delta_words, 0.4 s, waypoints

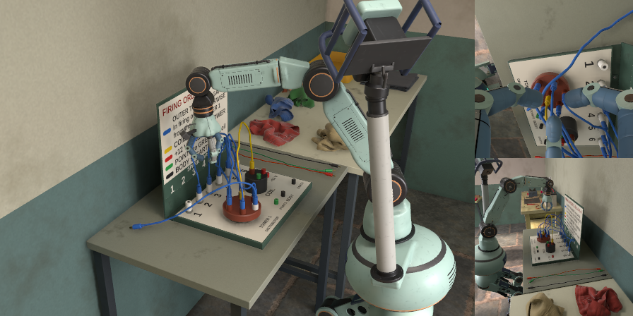R -85 768 1448, 9 99 -6, -38 9 92, 27, tips 0 -21 133, 19 11 133, -19 11 133. Base. Camera 1048, 0 47 89, 100 0 0

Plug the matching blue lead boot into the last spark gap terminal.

R left 76 down 31 near 15 cw 28 tipleft 5 open 1t500500500i500500500m500500500 B500500500
